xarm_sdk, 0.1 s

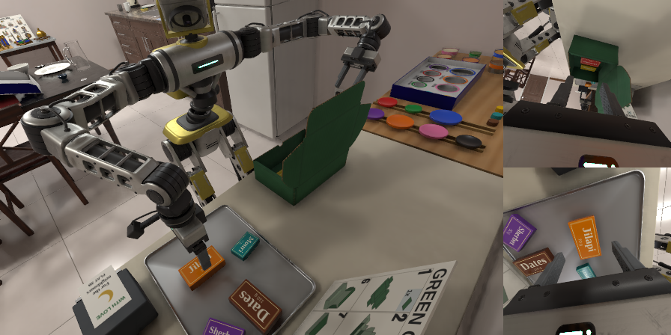R 488 -350 91, 0 0 -100, -100 2 0, 88. L 403 339 218, 0 -71 -70, 100 -1 0, 50. Base. Camera 864 -435 604, -62 45 -64, 65 75 -10
right.set_servo_cartesian([488.4, -350.3, 91.4, 179.8, 0.1, -91.1])
right.set_gripper_position(678)
left.set_servo_cartesian([403.2, 338.7, 218.0, 179.8, 45.2, 89.5])
left.set_gripper_position(387)
base.move(0.0, 0.0, 0.0)

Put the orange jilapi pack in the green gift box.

right.set_servo_cartesian([488.3, -350.2, 88.4, 180.1, -0.3, -91.1])
right.set_gripper_position(554)
left.set_servo_cartesian([403.3, 338.5, 218.0, 179.9, 45.2, 89.5])
base.move(0.0, -0.1, 0.0)
